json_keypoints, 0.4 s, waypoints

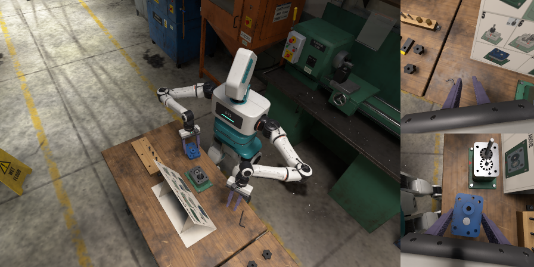R 340 -111 945, 9 24 -97, 94 -35 0, 82. L 488 341 1000, 33 8 -94, 22 -98 0, 32. Base. Camera 1111 630 2310, -50 -44 -75, -69 72 4
{"right": {"points": [329.4, -140.2, 1061.3, 292.7, -93.5, 945.2, 388.1, -129.5, 945.4]}, "left": {"points": [447.9, 331.1, 1112.8, 493.4, 315.3, 999.8, 481.9, 365.9, 1000.0]}, "base": [0.0, 0.0, 0.000]}

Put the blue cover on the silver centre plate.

{"right": {"points": [400.4, -32.0, 1139.2, 363.1, 7.7, 1022.8, 452.4, -12.7, 1023.3]}, "left": {"points": [448.0, 331.4, 1112.2, 493.4, 315.4, 999.3, 481.9, 366.0, 999.4]}, "base": [-0.2, 0.0, 0.000]}
